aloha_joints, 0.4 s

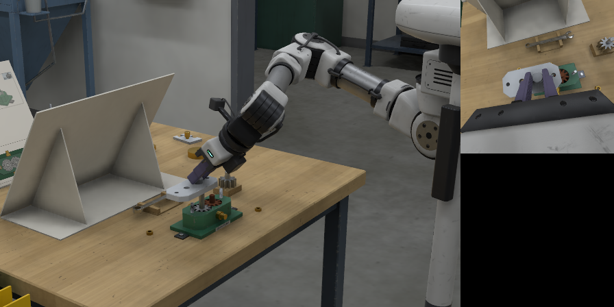R joints -1 106 -87 125 -115 100 112, 556 389 125, 67 15 -72, 22 -98 0, 21. Torso joints 597. Base. Camera -591 1314 683, 71 -62 -33, -66 -75 0
[-0.019, 1.857, -1.520, 2.174, -2.012, 1.747, 1.948, 0.19, 0.597, 0.000, 0.000, 0.000]

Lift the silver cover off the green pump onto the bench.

[-0.309, 1.839, -1.600, 1.930, -2.029, 1.768, 1.976, 0.00, 0.597, 0.000, 0.000, 0.000]
